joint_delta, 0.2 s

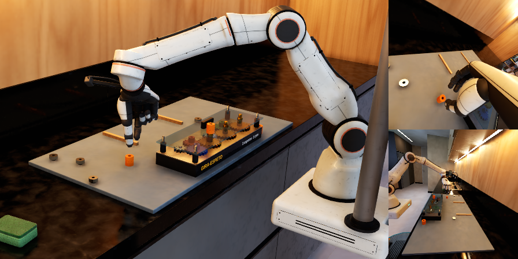R joints -37 30 81 -66 93 80, 629 256 106, -2 -2 -100, 49 -87 1, 34, tips 21 39 176, 34 94 178, 9 94 178, -14 57 94, -30 55 85. Torso joints 526. Base. Camera -362 1471 736, 50 -79 -36, -83 -55 5

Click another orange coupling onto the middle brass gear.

R500504516511463532501t500500499i501500500m500500501l500500500 B500500500
